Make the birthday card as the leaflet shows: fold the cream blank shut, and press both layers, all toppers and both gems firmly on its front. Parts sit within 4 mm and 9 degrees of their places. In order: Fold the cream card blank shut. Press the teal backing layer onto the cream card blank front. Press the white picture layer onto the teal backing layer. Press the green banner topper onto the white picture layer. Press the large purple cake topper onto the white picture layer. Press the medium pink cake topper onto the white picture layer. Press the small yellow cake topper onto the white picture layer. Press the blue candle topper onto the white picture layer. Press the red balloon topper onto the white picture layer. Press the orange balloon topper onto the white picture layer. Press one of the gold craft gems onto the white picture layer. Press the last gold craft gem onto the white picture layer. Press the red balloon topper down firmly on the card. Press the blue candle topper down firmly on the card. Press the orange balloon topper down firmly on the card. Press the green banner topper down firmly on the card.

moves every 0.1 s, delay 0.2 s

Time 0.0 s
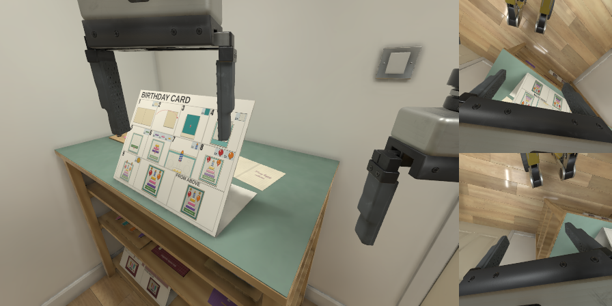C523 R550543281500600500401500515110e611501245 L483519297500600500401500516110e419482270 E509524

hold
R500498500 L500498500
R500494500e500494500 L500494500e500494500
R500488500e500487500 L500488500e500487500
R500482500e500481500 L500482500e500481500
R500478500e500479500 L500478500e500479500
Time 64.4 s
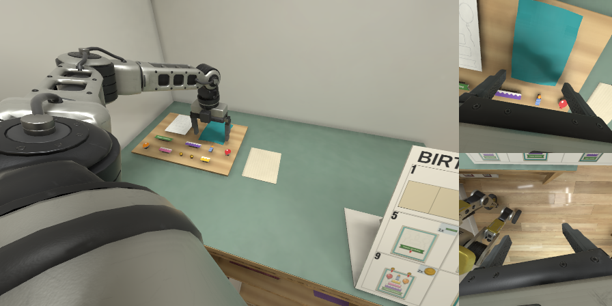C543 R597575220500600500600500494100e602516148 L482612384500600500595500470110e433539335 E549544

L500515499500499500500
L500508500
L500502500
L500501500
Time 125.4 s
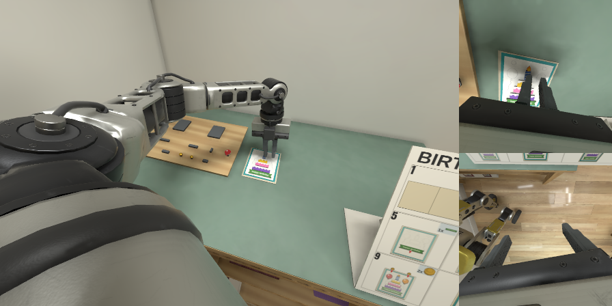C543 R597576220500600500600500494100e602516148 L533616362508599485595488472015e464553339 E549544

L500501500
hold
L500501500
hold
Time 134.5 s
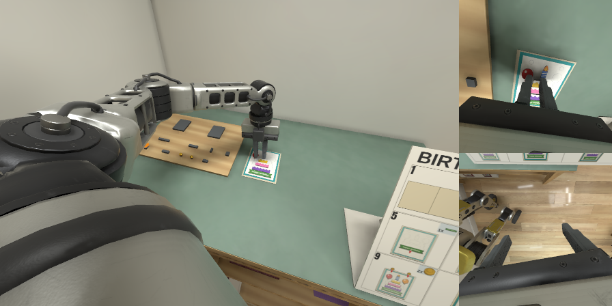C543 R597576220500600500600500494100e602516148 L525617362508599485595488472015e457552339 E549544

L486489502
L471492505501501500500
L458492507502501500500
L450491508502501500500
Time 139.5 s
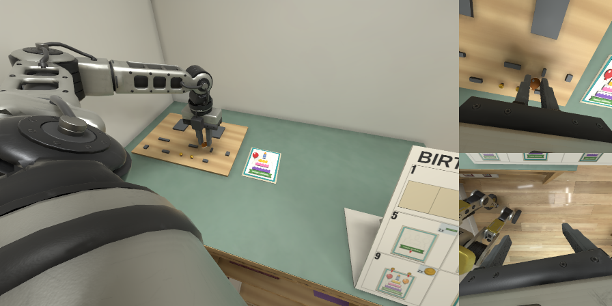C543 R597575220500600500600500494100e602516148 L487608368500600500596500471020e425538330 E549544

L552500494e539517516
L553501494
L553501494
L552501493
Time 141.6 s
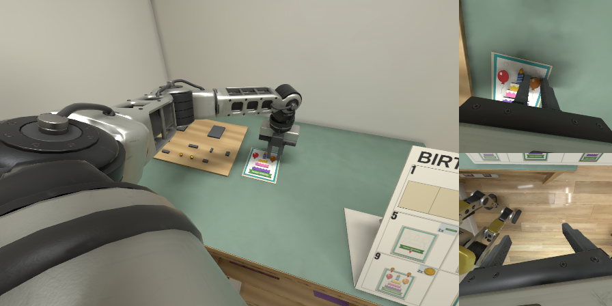C543 R597575220500600500600500494100e602516148 L537618362500600500596500471024e469555339 E549544

L500492500500500500492
L503492496496500498500
L505495491492500496500
L506498489490499495500
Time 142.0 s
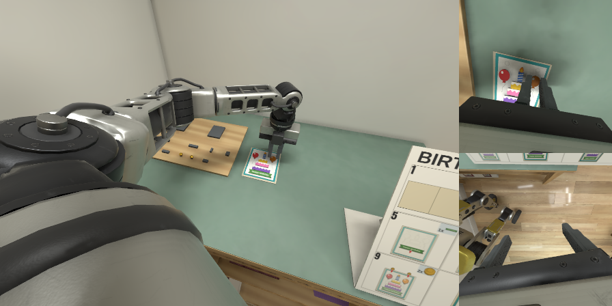C543 R597575220500600500600500494100e602516148 L538615361502600496596497471016e468555339 E549544

L506499490490499495500
L504502494494500497500
L502506497
L500506499499500500500
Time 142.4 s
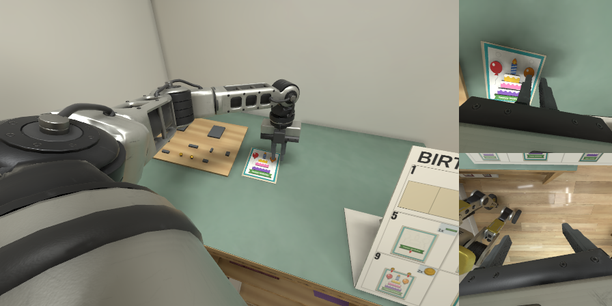C543 R597575220500600500600500494100e602516148 L539615357508599486595489472016e468556338 E549544

L500503500
L500501501
hold
L500501500
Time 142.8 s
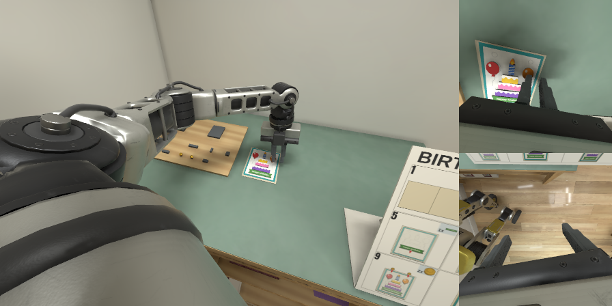C543 R597575220500600500600500494100e602516148 L540617357508599485595488472016e469556338 E549544

hold
L500501500
L500502500
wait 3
L500501500
L500500500
hold
L500498500
L500493500
L498489500500500499510
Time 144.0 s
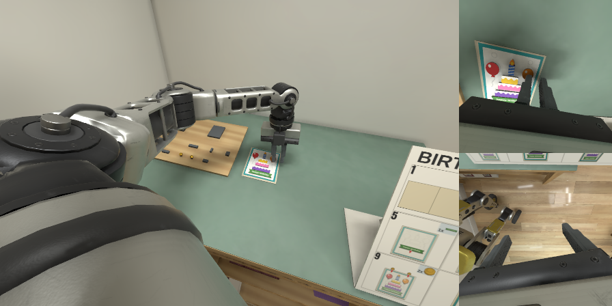C543 R597575220500600500600500494100e602516148 L540617357507599485595489472016e469556338 E549544

L487489501501500500500
L473491503502500501500
L460492504502500502500
L452492504503500502500
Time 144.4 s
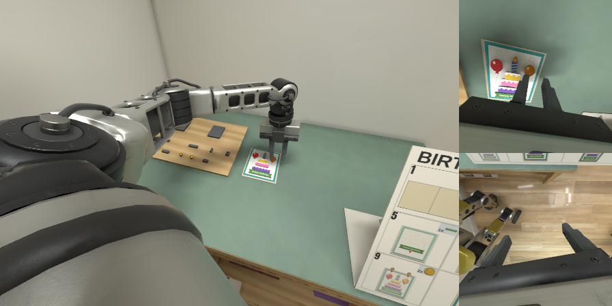C543 R597575220500600500600500494100e602516148 L536613357507599486595489472026e463554339 E549544

L448493504503500502500
L447494503503500502500
L448495503502500502500
L448497502502500502500
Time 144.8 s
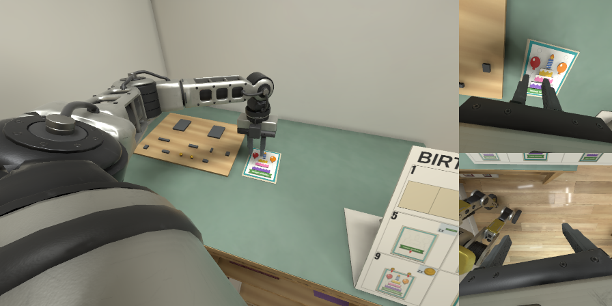C543 R597575220500600500600500494100e602516148 L512609359505600491596493472026e443548337 E549544

L447498502503500502500
L447499502503500502500
L448499501503501502500
L449500501503501501500
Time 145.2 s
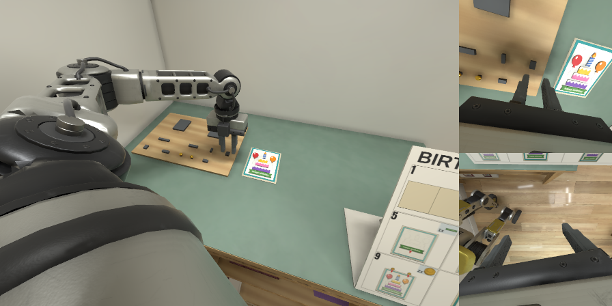C543 R597575220500600500600500494100e602516148 L490608360502600495596497472026e426539331 E549544

L454501501503501501500
L461503501
L476508501501500501500
L489513501
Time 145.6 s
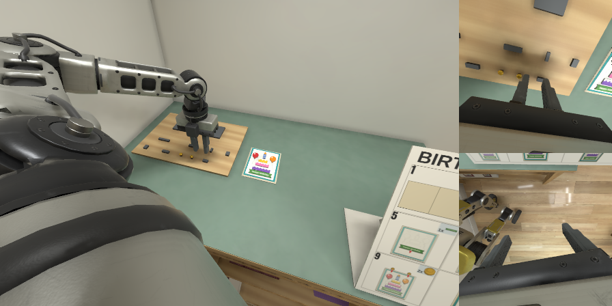C543 R597575220500600500600500494100e602516148 L472608360501600500595499470026e415527322 E549544

L497510501
hold
hold
hold
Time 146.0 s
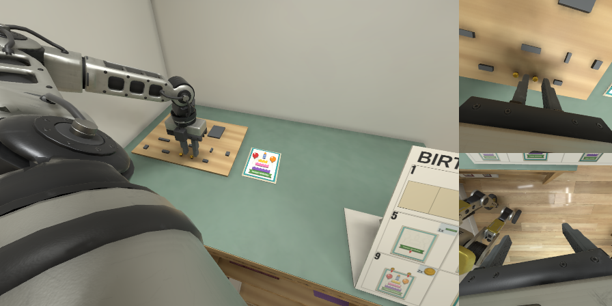C543 R597575220500600500600500494100e602516148 L467612360500600500595500470026e414527322 E549544

L501504500
L501508500
L500507500
L499503501
hold
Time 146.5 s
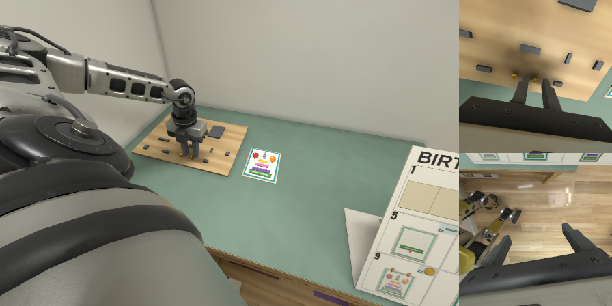C543 R597575220500600500600500494100e602516148 L468614360500600500595500470026e415528323 E549544

L500501500
L500501500500500500482
L500500500
hold
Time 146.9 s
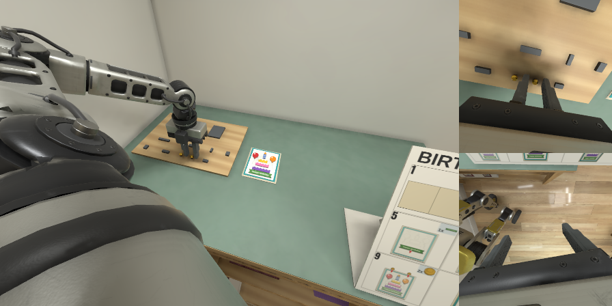C543 R597575220500600500600500494100e602516148 L468615360500600500595500470023e415528323 E549544

hold
L500499500500500500496
L500493500
L503486500
L512483502
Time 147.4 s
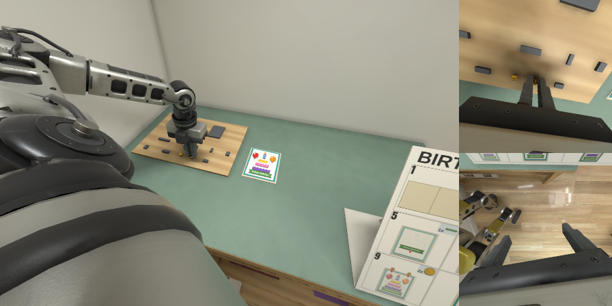C543 R597575220500600500600500494100e602516148 L468613360500600500595500470011e415528322 E549544

L524485504
L537491507
L547498509
L552501510
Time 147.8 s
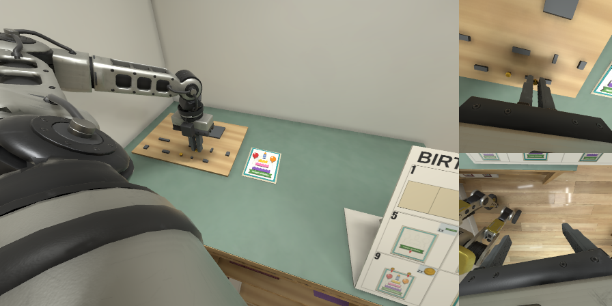C543 R597575220500600500600500494100e602516148 L477608362500600500595500470011e418532326 E549544

L553502509e540527521
L553502509
L554501510
L554502510
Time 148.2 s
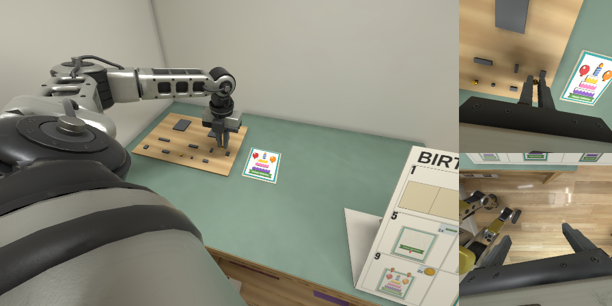C543 R597575220500600500600500494100e602516148 L502608367500600500595500470011e435544335 E549544

L552502509
L542508507
L529514505
L515516503
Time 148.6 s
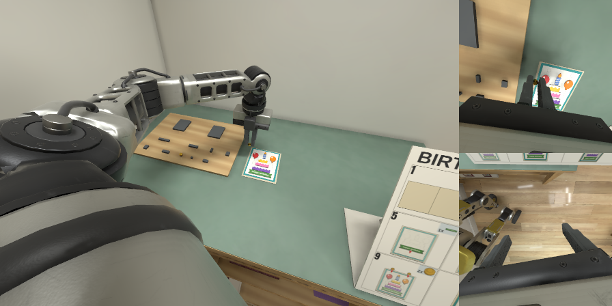C543 R597576220500600500600500494100e602516148 L520610370499600499595500470011e456551339 E549544

L505515501
L500510500
hold
hold
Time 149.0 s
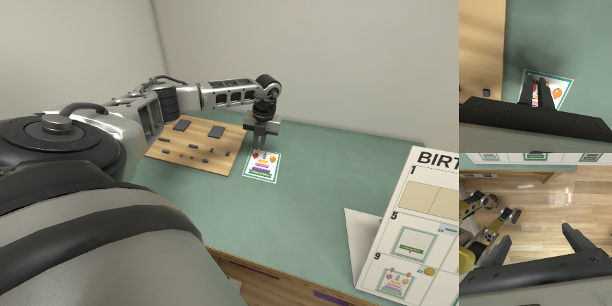C543 R597576220500600500600500494100e602516148 L524616371500600500595500470011e460554339 E549544

hold
L499501500
L499503500
L499505500
L500505500500500500510
L500503500500500500506
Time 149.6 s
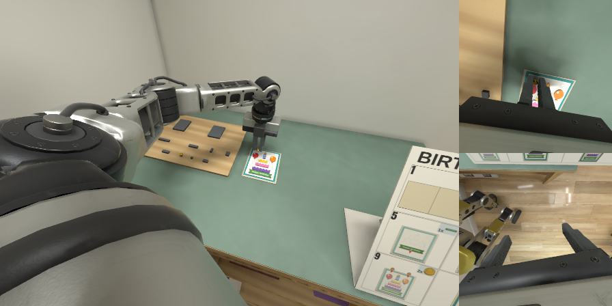C543 R597576220500600500600500494100e602516148 L524617371500600500595500470011e460554339 E549544

hold
hold
L500499500
L500496500
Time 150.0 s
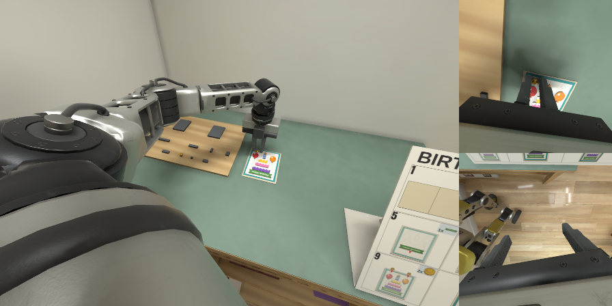C543 R597576220500600500600500494100e602516148 L524618371500600500595500470017e460555339 E549544

L501492500
L503492497496500497500
L506495493492499495500
L507497492490499495500
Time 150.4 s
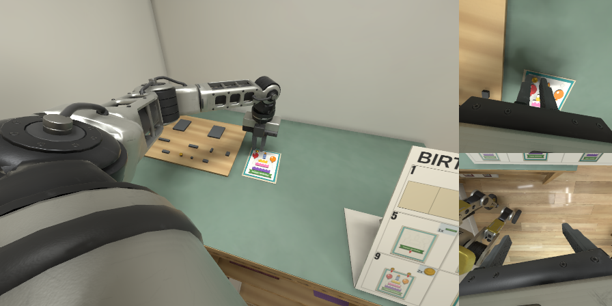C543 R597576220500600500600500494100e602516148 L525615371501600498595498470017e460554339 E549544

L507498492490500496500
L504502495494500497500
L502506498
L501505499
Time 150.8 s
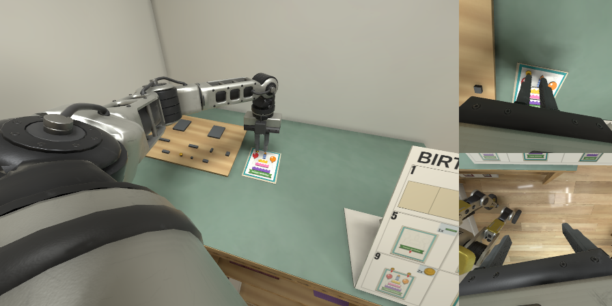C543 R597576220500600500600500494100e602516148 L527615368508599486595488472017e461555339 E549544

L500503500
L500502500
hold
L500501500
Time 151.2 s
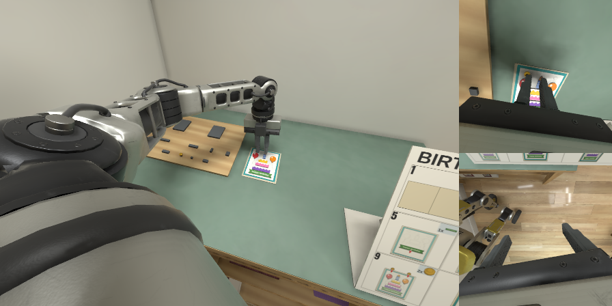C543 R597576220500600500600500494100e602516148 L527616367508599485595488472017e461555339 E549544

L500501500499500500500
L500502500
hold
L500502500
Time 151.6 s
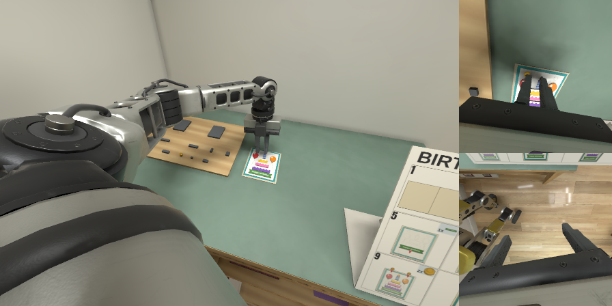C543 R597576220500600500600500494100e602516148 L527617368508599485595488472017e462555339 E549544

hold
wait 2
L500500500
hold
L500498500
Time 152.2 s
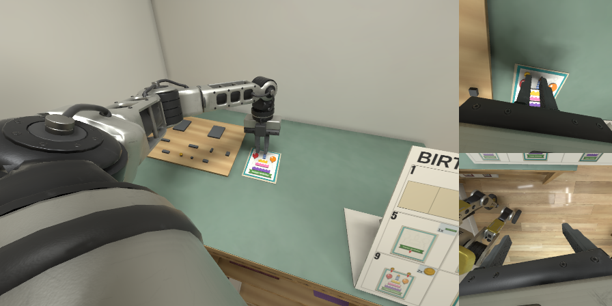C543 R597576220500600500600500494100e602516148 L527617368508599485595488472017e462555339 E549544

L500494500
L498489500500500500509
L487489500501500500500
L474492500502500500500
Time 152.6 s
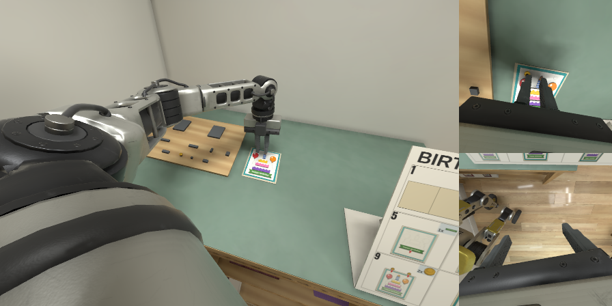C543 R597576220500600500600500494100e602516148 L527615367508599485595488472017e461555339 E549544

L461493500503499501500
L454492500503499501500
L450493499503500501500
L450494498503500501500
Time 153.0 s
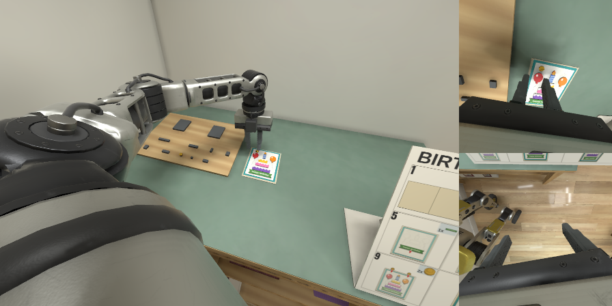C543 R597576220500600500600500494100e602516148 L515611367507599488596490473026e446550337 E549544

L449496497503500502500
L449498496503500502500
L449499496503500502500
L449499496503501502500
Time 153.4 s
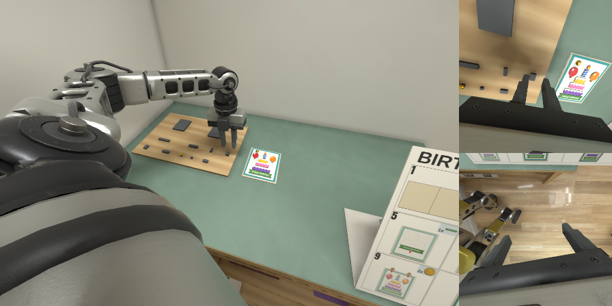C543 R597576220500600500600500494100e602516148 L493609366505600494596493472026e428541332 E549544

L449499497502501502500
L450499497502501502500
L456501497502501502500
L463503497502501502500e487482485
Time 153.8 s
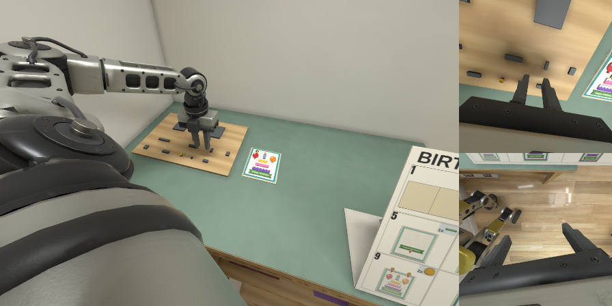C543 R597576220500600500600500494100e602516148 L471608365503600498596497471026e415528323 E549544

L477508499e493493492
L490512500
L498509500
hold
